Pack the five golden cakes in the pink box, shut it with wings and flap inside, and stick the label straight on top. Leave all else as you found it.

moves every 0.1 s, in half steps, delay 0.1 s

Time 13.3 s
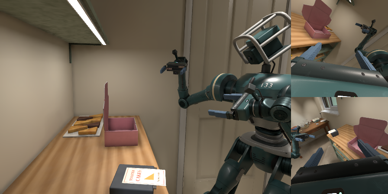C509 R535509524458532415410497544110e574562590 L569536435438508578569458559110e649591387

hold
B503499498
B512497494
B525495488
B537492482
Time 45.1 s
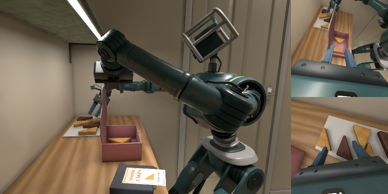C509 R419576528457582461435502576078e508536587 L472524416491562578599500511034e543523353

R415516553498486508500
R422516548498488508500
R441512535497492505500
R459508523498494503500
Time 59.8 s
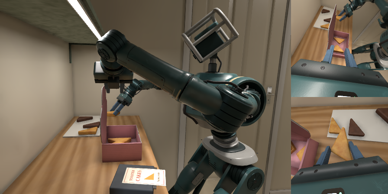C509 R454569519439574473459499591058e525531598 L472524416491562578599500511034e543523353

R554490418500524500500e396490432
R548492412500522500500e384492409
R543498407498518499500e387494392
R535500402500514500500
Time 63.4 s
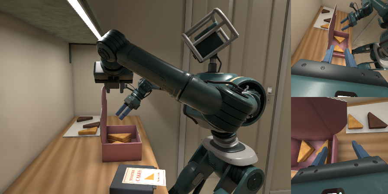C509 R463568496436573476465501594078e500531581 L472524416491562578599500511034e543523353

R426518557501470503500
R418528534499468502500
R412534517498466503500e504502505
R411538502498468503500e480502486
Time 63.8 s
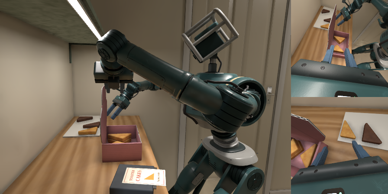C509 R447572507442572462445501584078e515532593 L472524416491562578599500511034e543523353

R416536494498472503500
R438532492499478502500
R458522492499486502500
R481510494
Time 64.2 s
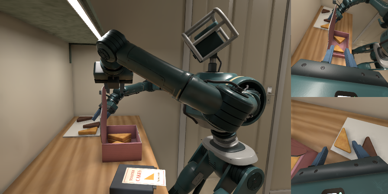C509 R432580507449571451431500572078e510533589 L472525416491562578599500511034e543523353

R493502496502498501500
hold
hold
R496516495500498500500
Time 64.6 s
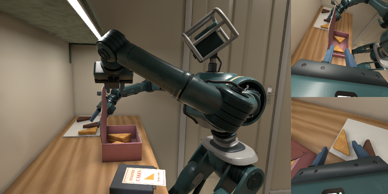C509 R430580506450571451430500571078e508534588 L472524416491562578599500511034e543523353

R491530492
R488536489
R489534487
R486530488
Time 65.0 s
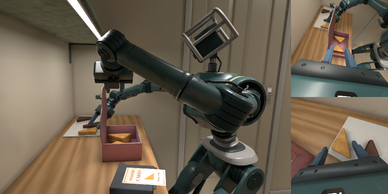C509 R428586504450571450429500570078e506535586 L472524416491562578599500511034e543523353

R486526488
R491514492
hold
hold
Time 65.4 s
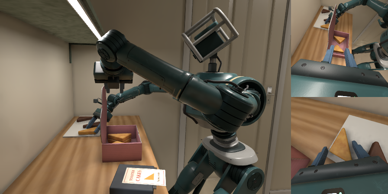C509 R426590502450571450429500570078e503537583 L472524416491562578599500511034e543523353

R500500500500500500497
R500500500
R500500500500500500497
hold
R500500500500500500497
